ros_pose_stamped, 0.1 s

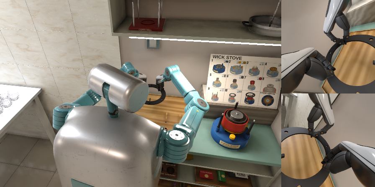R 653 -48 153, 0 -1 -100, 74 67 0, 0, tips 15 39 124, 22 55 125, 5 54 125. L 628 74 155, 1 0 -100, -95 30 -1, 0, tips 15 -38 124, 21 -53 125, 5 -54 125. Base. Camera -368 -271 940, 74 26 -62, 32 -95 -2
right_pose: {position: {x: 0.6528, y: -0.0483, z: 0.1526}, orientation: {x: 0.404, y: 0.915, z: -0.003, w: 0.002}}
right_gripper: {position: 0.0000}
right_thumb: {thumb_x: 0.0146, thumb_y: 0.0394, thumb_z: 0.1241}
right_index: {index_x: 0.0224, index_y: 0.0546, index_z: 0.1252}
right_middle: {middle_x: 0.0052, middle_y: 0.0544, middle_z: 0.1249}
left_pose: {position: {x: 0.6278, y: 0.0743, z: 0.1546}, orientation: {x: -0.590, y: 0.808, z: -0.002, w: 0.004}}
left_gripper: {position: 0.0000}
left_thumb: {thumb_x: 0.0152, thumb_y: -0.0385, thumb_z: 0.1241}
left_index: {index_x: 0.0205, index_y: -0.0532, index_z: 0.1255}
left_middle: {middle_x: 0.0051, middle_y: -0.0537, middle_z: 0.1247}
base: {forward: 0.0000, left: 0.0000, turn_left: 0.000}

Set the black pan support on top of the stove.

right_pose: {position: {x: 0.6484, y: -0.0775, z: 0.1771}, orientation: {x: 0.392, y: 0.920, z: -0.001, w: 0.000}}
right_thumb: {thumb_x: 0.0169, thumb_y: 0.0674, thumb_z: 0.1102}
right_index: {index_x: 0.0204, index_y: 0.0412, index_z: 0.1193}
right_middle: {middle_x: 0.0051, middle_y: 0.0411, middle_z: 0.1178}
left_pose: {position: {x: 0.6185, y: 0.0458, z: 0.1769}, orientation: {x: -0.600, y: 0.800, z: -0.002, w: -0.001}}
left_thumb: {thumb_x: 0.0185, thumb_y: -0.0675, thumb_z: 0.1104}
left_index: {index_x: 0.0194, index_y: -0.0325, index_z: 0.1155}
left_middle: {middle_x: 0.0051, middle_y: -0.0449, middle_z: 0.1197}
base: {forward: -0.0001, left: -0.0002, turn_left: 0.000}
